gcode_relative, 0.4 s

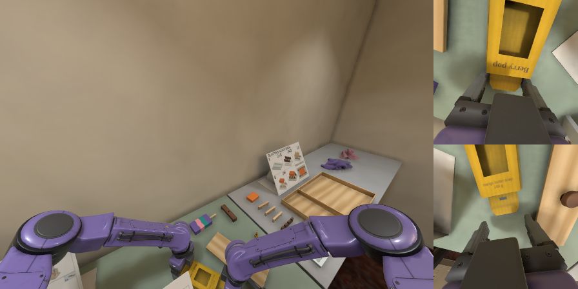R 408 -43 904, 2 5 -100, 92 -38 0, 80. L 489 151 873, 0 0 -100, -92 38 0, 76. Base. Camera 143 3 1586, 92 3 -39, 4 -100 0

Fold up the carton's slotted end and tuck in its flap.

T2 G91 G1 X-6.9 Y-16.1 Z45.1 A-7.9 B3.2 C0.1 S76.1
